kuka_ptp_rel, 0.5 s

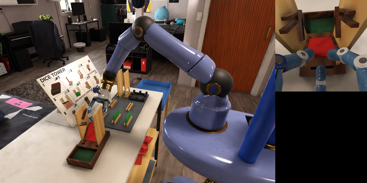R joints 9 54 -5 90 57 72 -23, 539 83 100, -8 79 -61, 86 -25 -44, 25, tips 0 -21 146, 17 10 146, -18 10 147. Torso joints 589. Base. Camera 146 595 594, 30 -82 -49, -94 -34 0

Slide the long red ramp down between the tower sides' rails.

PTP_REL {A1 0.93, A2 -1.30, A3 -0.79, A4 -0.75, A5 -1.59, A6 1.74, A7 0.39}
GRIP(36.8)
SET_thumb({thumb_x 0.0, thumb_y -6.2, thumb_z 0.1})
SET_index({index_x 4.1, index_y 1.9, index_z 0.5})
SET_middle({middle_x -5.1, middle_y 3.2, middle_z 0.0})
